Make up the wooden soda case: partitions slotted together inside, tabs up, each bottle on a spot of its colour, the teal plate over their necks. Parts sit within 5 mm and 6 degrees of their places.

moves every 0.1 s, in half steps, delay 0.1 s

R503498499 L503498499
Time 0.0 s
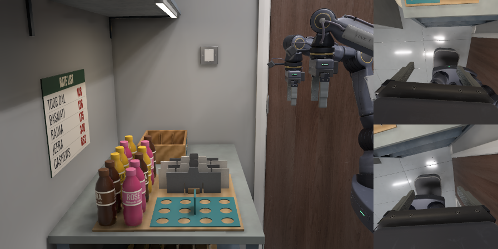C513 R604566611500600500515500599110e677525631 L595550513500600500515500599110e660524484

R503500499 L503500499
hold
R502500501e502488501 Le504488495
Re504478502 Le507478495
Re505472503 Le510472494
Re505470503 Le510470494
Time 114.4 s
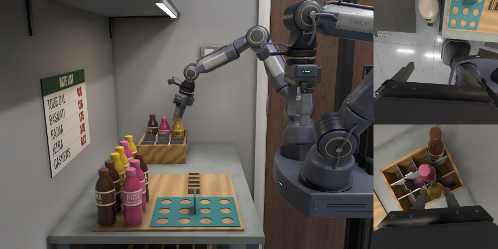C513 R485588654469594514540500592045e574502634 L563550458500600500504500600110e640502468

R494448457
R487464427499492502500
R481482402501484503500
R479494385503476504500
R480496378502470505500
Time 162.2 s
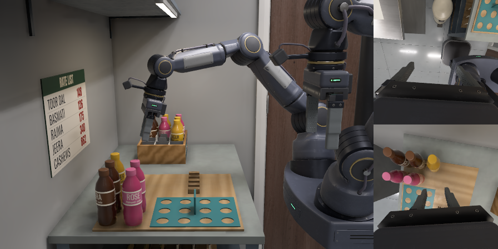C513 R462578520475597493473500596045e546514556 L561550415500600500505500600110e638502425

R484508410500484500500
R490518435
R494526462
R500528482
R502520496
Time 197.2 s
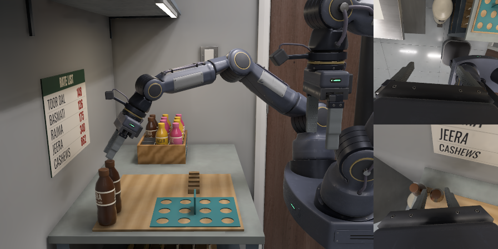C513 R439584501446582482468500595045e538524550 L561550415500600500505500600110e638502425

R502498505
hold
R503498504
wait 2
R502516501
R503534499500498500500
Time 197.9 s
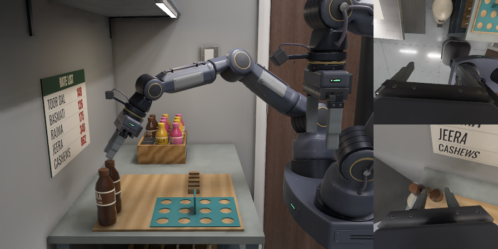C513 R439584502446582482468500595045e538524550 L561550415500600500505500600110e638502425

R502544501
R502536501
R502520501
hold
R504498502
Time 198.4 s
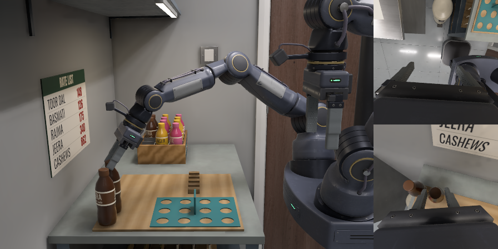C513 R439592501446582481467500595045e537526550 L561550415500600500505500600110e638502425

R504498502500500500479
hold
hold
hold
hold
hold
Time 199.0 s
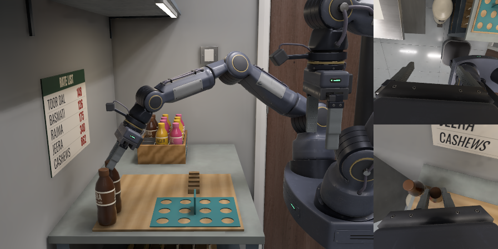C513 R439592501446582481467500595027e537526550 L561550415500600500505500600110e638502425

hold
hold
R503476504500500500490
R500456509500500500490
R498442521499500502490
R499448542499502502500
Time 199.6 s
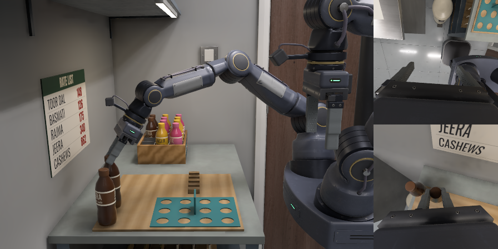C513 R439586503446582482467500595027e538524551 L561550415500600500505500600110e638502425

R495456573499506502500
R494466599500510500500
R493472619500516500500
R495472623500520500500
R498472622500522500500e518482554
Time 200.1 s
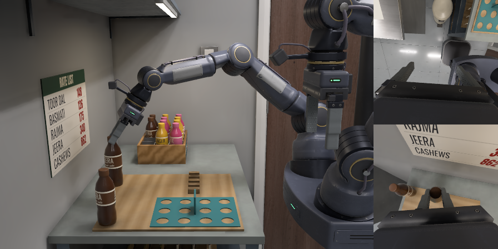C513 R437578527444582487478500597027e542518563 L561550415500600500505500600110e638502425

R501474621500524500500
R503474620499524502500
R504474623500524500500
R507474622500524500500
R508474624500524500500
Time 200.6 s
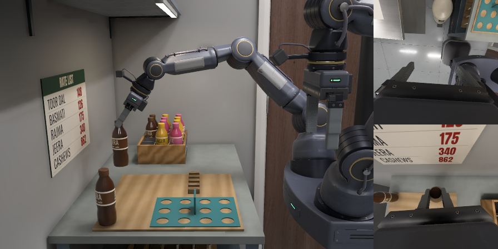C513 R437572558443582499498500600027e547514574 L561550415500600500505500600110e638502425

R512472622499524502500
R514472621502524501500
R516472622502524501500
R519474621500524500500
R520474622500524500500
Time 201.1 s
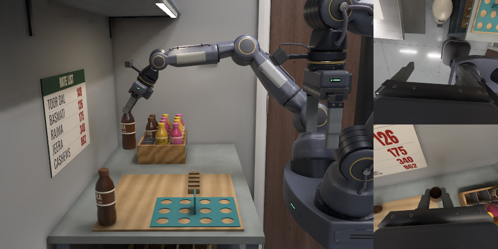C513 R441566589444582511519500598027e552512583 L561550415500600500505500600110e638502425

R522474618500524500500
R524472614502524501500
R528474616502524501500
R531474618500524500500
R530476615499520502500
